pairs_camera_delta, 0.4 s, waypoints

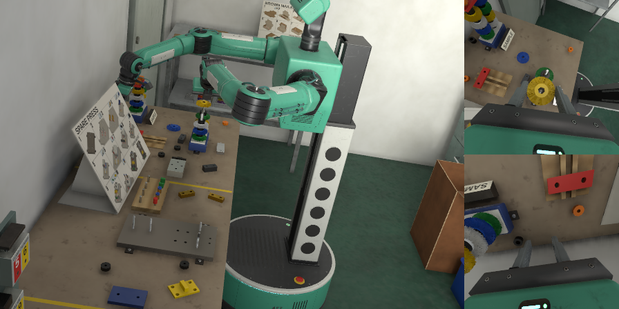R -452 -180 2145, -31 84 44, -4 45 -89, 42. L -108 -205 2042, -19 45 87, 98 9 17, 57. Base. Camera 1771, 15 -88 -46

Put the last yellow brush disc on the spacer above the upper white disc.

R: position x=-32 y=+20 z=+22 rotation rx=-0.1 ry=+0.0 rz=+0.4 | L: position x=+0 y=+0 z=+0 grip=-10 | base forward=+0 left=+0 turn_left=+0.0
